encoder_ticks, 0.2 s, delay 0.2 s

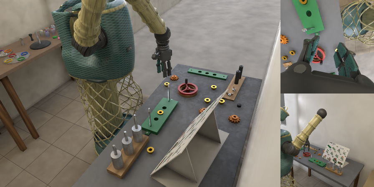R joints 142 17 41 138 -65 -40 29, 455 -33 185, 1 -1 -100, -85 52 -1, 54. Torso joints 645. Base. Camera 982 -1028 862, -47 65 -59, 85 52 -10
3667,2237,2520,3618,1308,1590,2376,54,645,0,0,2048

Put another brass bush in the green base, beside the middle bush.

3593,2097,2558,3591,1223,1663,2412,54,646,0,0,2048
